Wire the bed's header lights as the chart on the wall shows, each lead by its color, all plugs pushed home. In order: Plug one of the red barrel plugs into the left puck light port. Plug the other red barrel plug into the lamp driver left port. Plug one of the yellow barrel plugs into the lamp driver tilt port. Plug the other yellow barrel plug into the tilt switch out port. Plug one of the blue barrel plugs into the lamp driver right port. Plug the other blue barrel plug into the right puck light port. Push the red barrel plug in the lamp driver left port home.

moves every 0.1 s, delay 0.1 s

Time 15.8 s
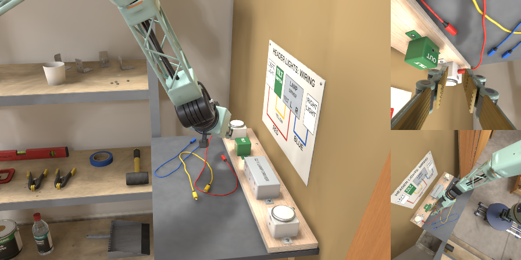C527 R524645527523560577406495532032e448496435

R503508482499480498500
R503511483499480498500
R504515485499482498500
R503519493500487498500
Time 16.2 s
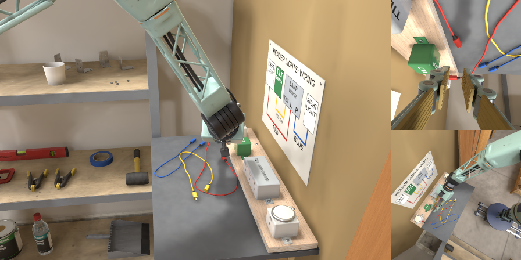C527 R526649520503561579400499505026e456505428

R501521500500493499500
R499515503
R500505502
hold
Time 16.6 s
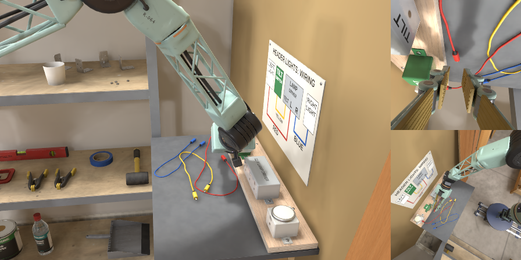C527 R526656519496562579400500495026e459512428

hold
R501506502500500500495
R501512504
R501517505
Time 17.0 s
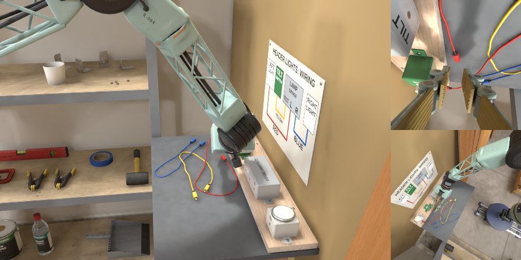C527 R526657520496562579400500495026e460514429

R500517503
R501513501
R501510500
R500506500
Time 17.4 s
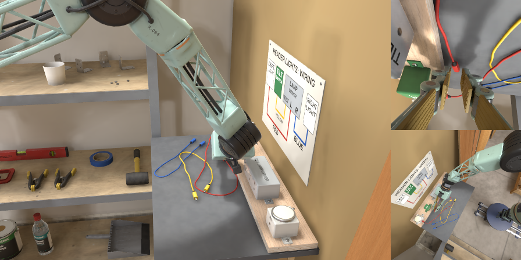C527 R527663521496561579400500495021e462519430

hold
hold
hold
hold
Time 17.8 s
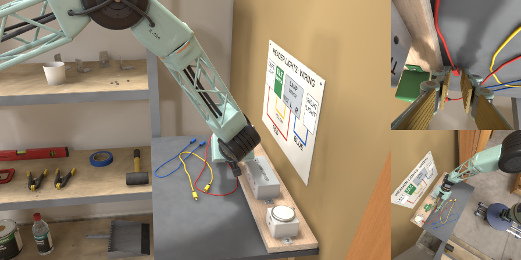C527 R527664521497561579400500495021e462519430

R500500500500500500479
hold
hold
hold
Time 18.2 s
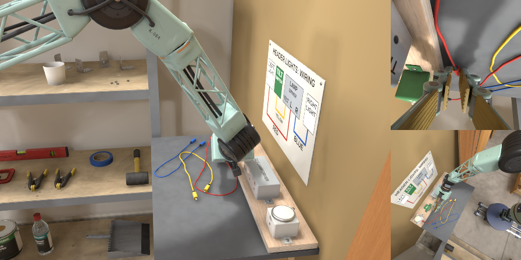C527 R527664521497561579400500495011e462519430

hold
hold
hold
hold
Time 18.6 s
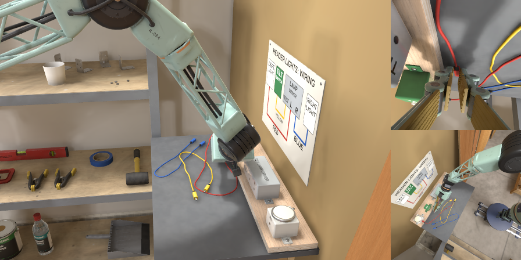C527 R527664521497561579400500495011e462519430

R500487500500502500500
R500475499500504500500
R499469497500510500500
R499474495499515500500
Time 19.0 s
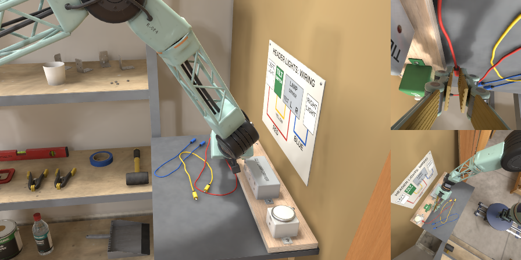C527 R527658521500561579400501500011e458510429

R498480492500518500500
R498483488499518500500
R498487485499518501500
R496490484499518501500
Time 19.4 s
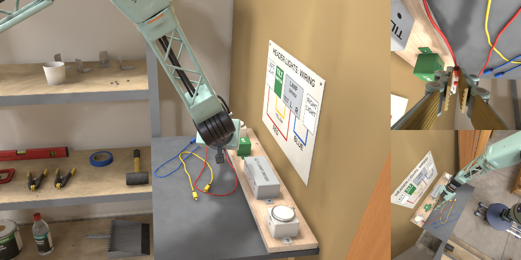C527 R526650517519560577403501523011e452499429

R496493482499518500500
R496496481499519500500
R496497481499519500500
R496499480499519500500
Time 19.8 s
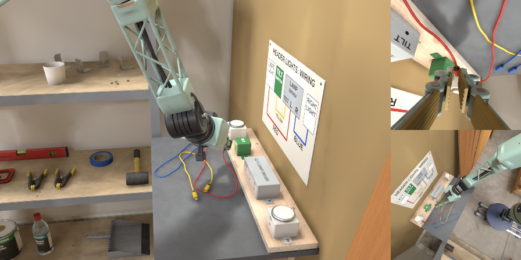C527 R525647510538561570412500547011e446489431

R496500480499519500500
R497500480499519500500
R497501481499520500500
R497500481498520499500
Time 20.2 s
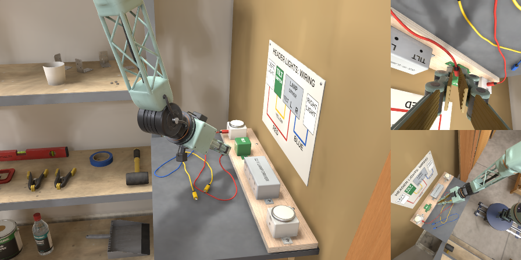C527 R523646500556561557430498571011e439483436

R497500480498520499500
R496500480498520500500
R497501480499521500500
R497501481498521499500
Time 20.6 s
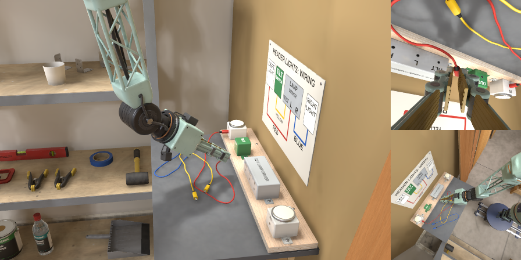C527 R521646491568562540451498587011e434481443

R499503480498521499500
R499504481498520499500
R502507482499520499500
R505510485499521499500
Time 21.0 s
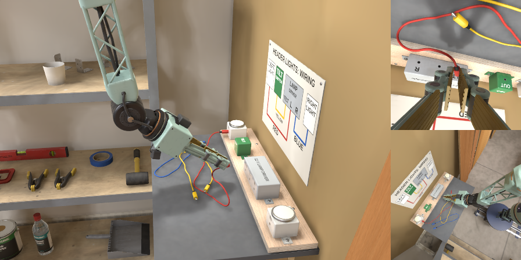C527 R520648482576562520476499597011e430482450

R511516490498521499500
R516520497498518499500
R520518502499512500500
R520513504499506499500
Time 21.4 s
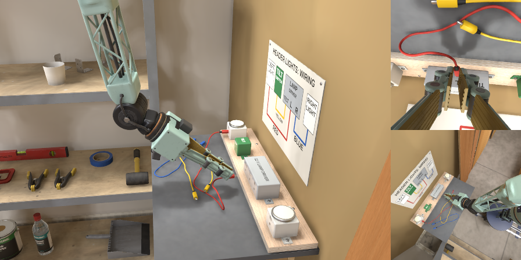C527 R525655478579562499502500600011e431491459

R513506503
R506502502
hold
hold
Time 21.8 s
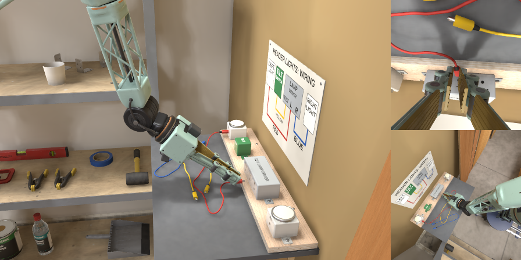C527 R529657479579561496505501600011e432493460

hold
hold
R501500501
hold
hold
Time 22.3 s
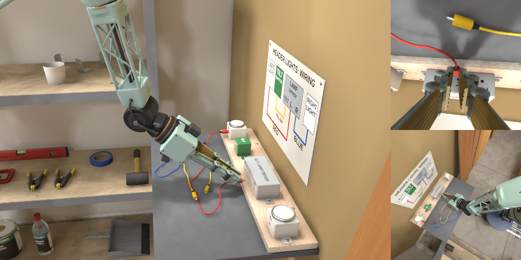C527 R530657479579561496505500600011e432493460

hold
R501499500
R503499500
R505498501
R505498501500501501500
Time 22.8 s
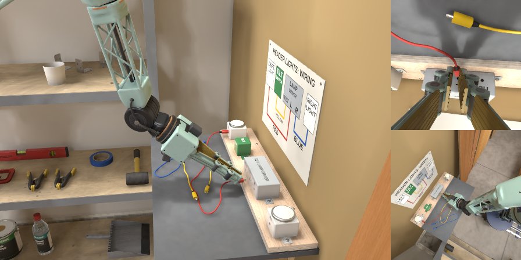C527 R531656479579561496505500600011e432493460

R505498501
R505498501
R505499501
R505499501
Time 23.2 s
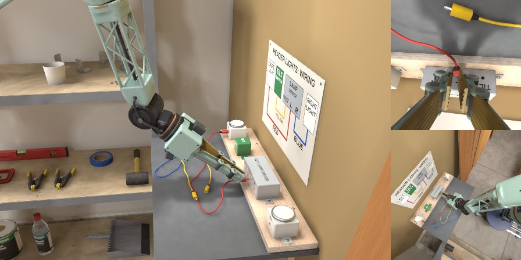C527 R533656480578562495506500600011e433493459

R505500501
R506500501
R506500501
R507500501
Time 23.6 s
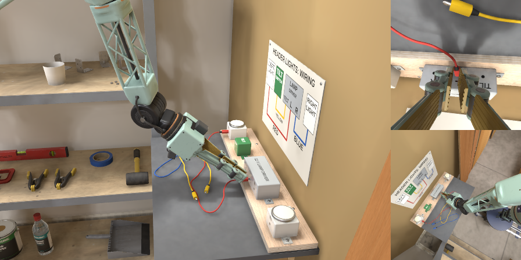C527 R534656480578562495506501600011e433493459

R508500501
R510500501
R510500501501500498500
hold
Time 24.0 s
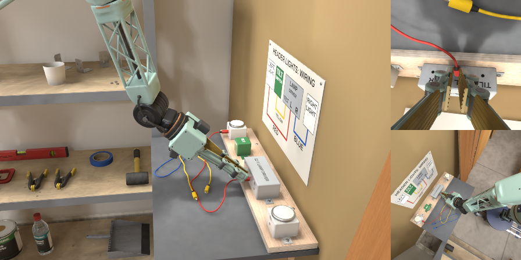C527 R536656480578563495505500600011e433494458

hold
hold
R503500500
R500500500
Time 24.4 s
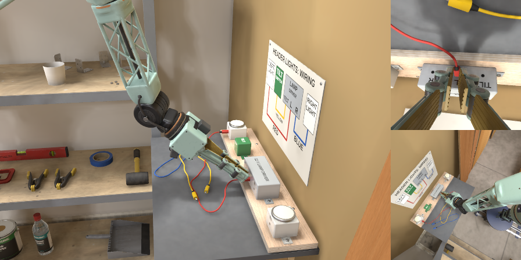C527 R536656480578563496505500600011e433494458

R500500500
R500500500
hold
hold
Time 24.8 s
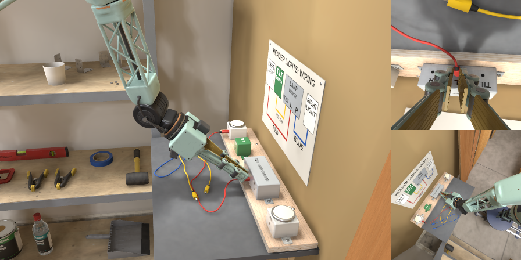C527 R535656480578562495506501600011e433494459

hold
R501500500499501501521
hold
R501500500500500500500
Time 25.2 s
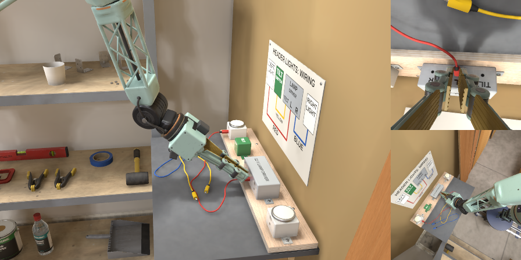C527 R535656480579562495506500600011e433494459

hold
hold
hold
R500498500
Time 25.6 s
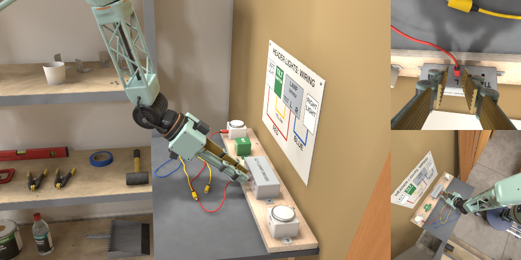C527 R535656480579562495506500600031e433494459

R494489500500501500500
R488479500500503500500
R487478500500509500500
R490485499500516500500
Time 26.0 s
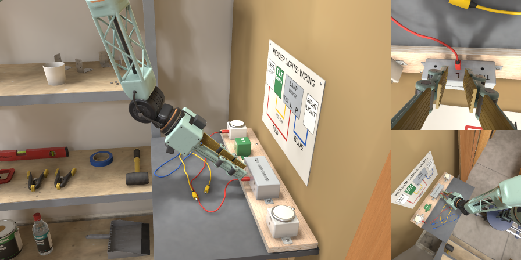C527 R532649480578561492511499599032e429488460

R493492501499520500500
R492493501499521500500
R492494502499521500500
R491495502499521500500
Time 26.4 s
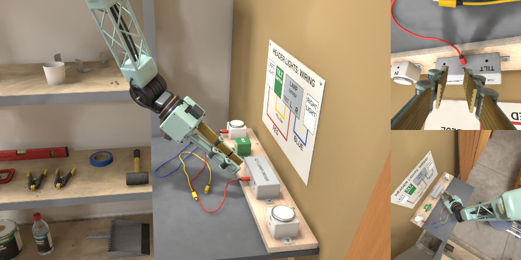C527 R529646480573562471537499593032e424490468

R491496503499521500500
R491497504499521500500
R491498504498521500500
R490500504499521500500
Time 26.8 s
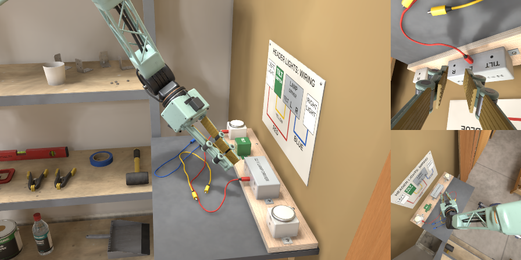C527 R525644482561562451563499578032e422496475

R490502505499520500500
R491502505499520500500
R492502505499520500500
R492503505499520499500
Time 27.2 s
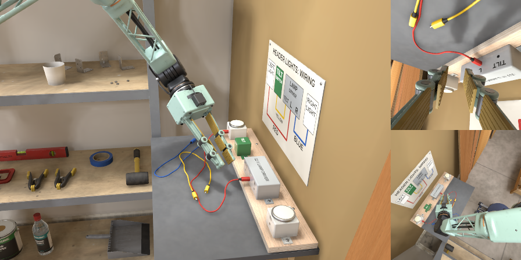C527 R521644484544562436582500557032e424507481

R492504505499520499500
R492505505499520500500
R492506505499520500500
R493506504499520500500
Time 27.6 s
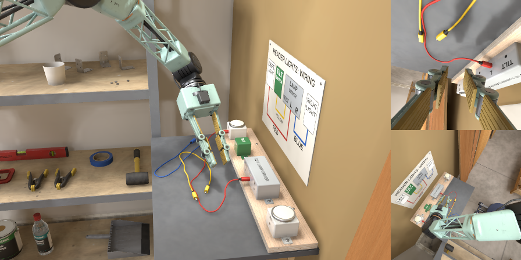C527 R517645486524562426595500531032e429522484

R493507503499520500500
R494507501499520500500
R494509500498520500500
R494510500498519500500
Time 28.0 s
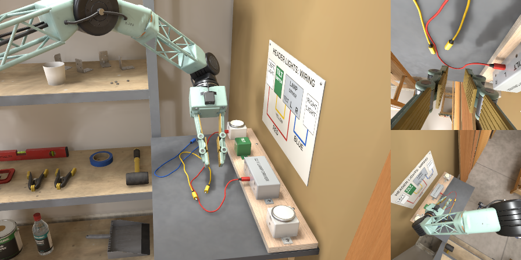C527 R515648488502563422600500503032e436539484

R494511499498519500500
R495511497499519500500
R497515494499514500500
R497516492498509501500
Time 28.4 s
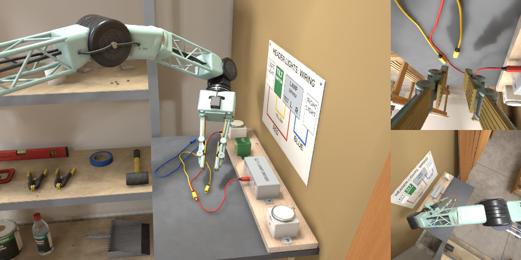C527 R513653488483563424598500479032e442557481

R498511494
R500506497499501500500
hold
hold
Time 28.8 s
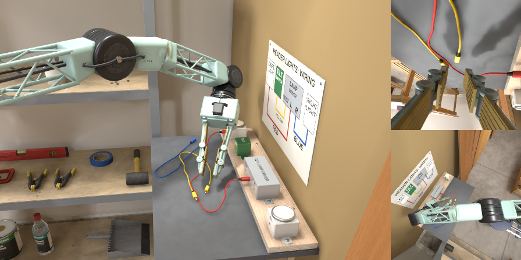C527 R512655486480562424597500475032e443562480

hold
R500500500
R500503499500501500500
R499509496
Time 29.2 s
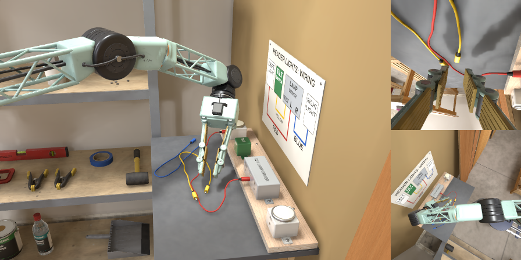C527 R512656486480561424597500475032e443562480

R498515493
R498517495
R500516498
R500512499
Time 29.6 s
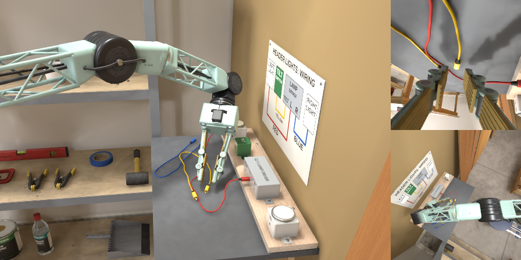C527 R511662484479561424597500474032e444565480

R500507499
hold
hold
hold
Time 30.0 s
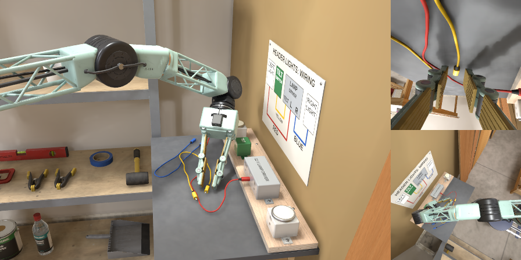C527 R511664484480561424597500474032e444566480

R500500501500500500492
hold
hold
hold
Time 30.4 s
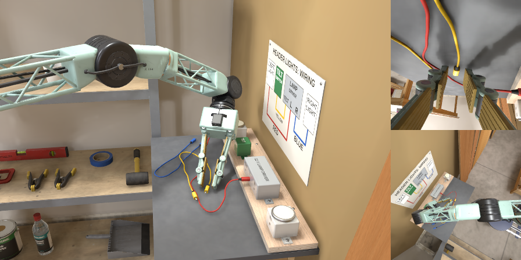C527 R511664484480561424597500474024e444567480

hold
hold
R500500500500500500476
hold
hold
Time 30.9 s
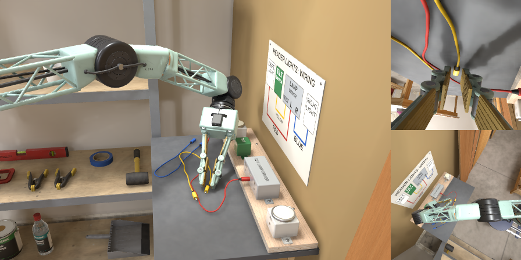C527 R511664484480561424597500474015e444567480

hold
hold
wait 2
R501491501500497500500
R502483502500494500500
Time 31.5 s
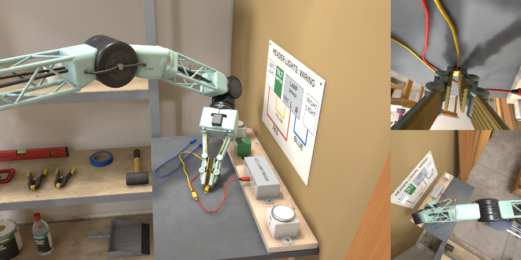C527 R511664484480561423597500475010e444565480

R503482503501488500500
R503489502501483500500
R502492502501480499500
R501492502501479499500
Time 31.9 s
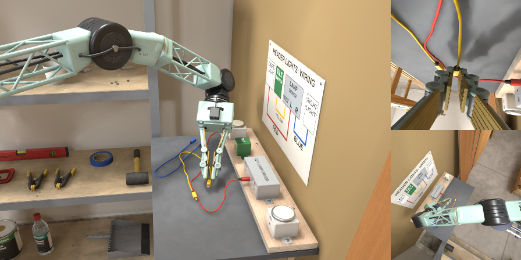C527 R512658484494561421600501493010e438548484

R501492503501480499500
R502492502501480500500
R503492502501480500500
R503492502502480500500
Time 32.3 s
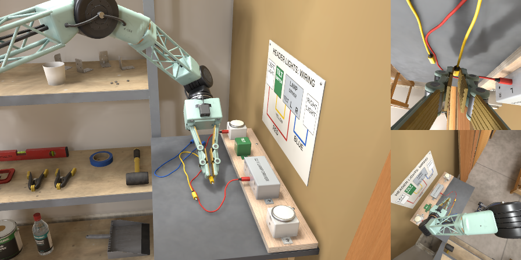C527 R513655485517560422598500522010e430530486

R502493503502480500500
R502493503501480501500
R503493503501480501500
R504493502501481501500
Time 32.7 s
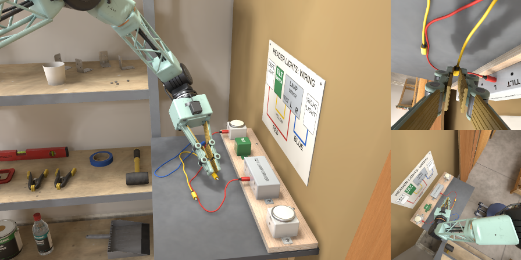C527 R514653486539561431587500549010e423515486

R504494502501481500500
R505495503501480500500
R506497504500480500500
R506498503500480501500
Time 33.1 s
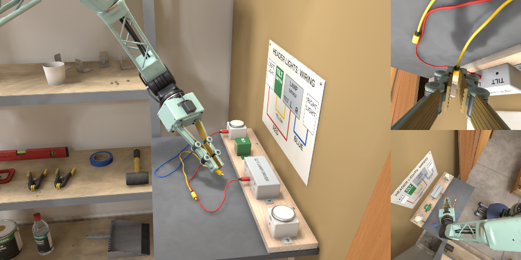C527 R517650487557561445569500572010e419503483

R506501503501481501500
R506502502501481500500
R506503503501480500500
R506504503501480500500
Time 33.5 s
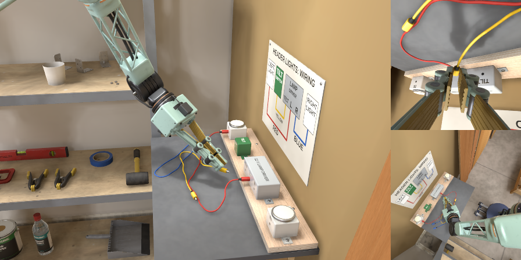C527 R519651489570561463546500589010e419496478

R505504502501480501500
R505505502500480501500
R506505501500480501500
R507504502501480500500
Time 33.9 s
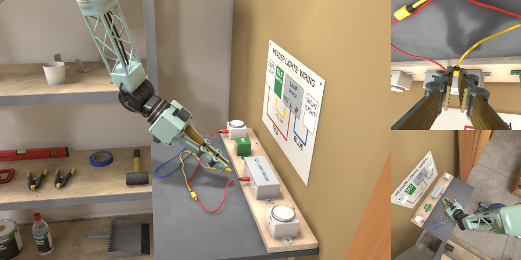C527 R521653490578561484520501598010e422492471

R507504502502480500500
R508505503501481500500
R513507503501486501500
R518507504501492501500
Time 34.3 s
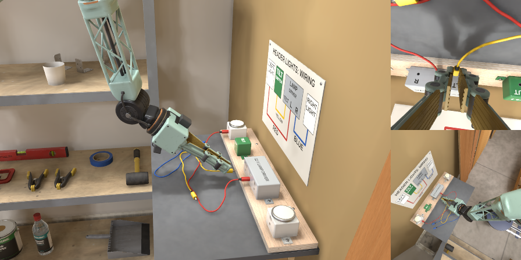C527 R524655491579561504493501600010e429492463

R514504502
hold
R502498500
hold
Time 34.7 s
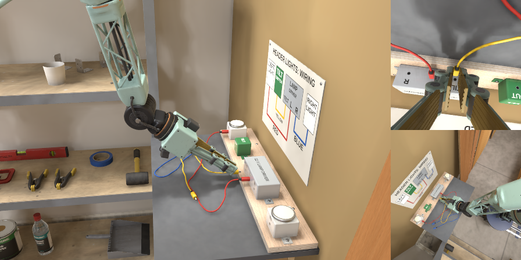C527 R528657492578562509489500599010e431493461

R501500500500500499500
hold
hold
R502500500
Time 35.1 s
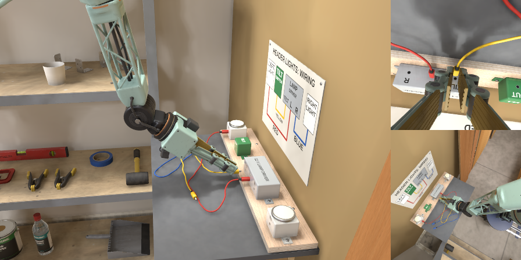C527 R528657492579561509489500599010e431493462

R503499500500499500500
R505499501
R505498501
R505498501500499500500
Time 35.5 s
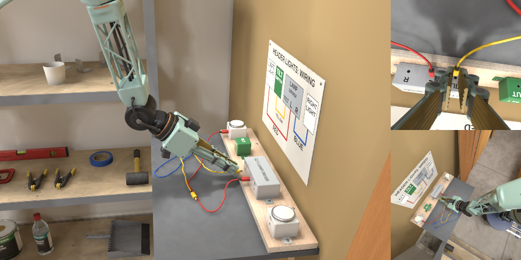C527 R529656492579561509488500599010e431493461

R505498500
R505499501501499500500
R505500501
R505500501
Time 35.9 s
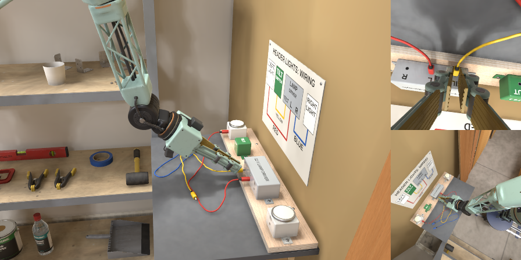C527 R531656492579561510487500599010e432493460

R506500501
R507500501
R508500501
R509500501
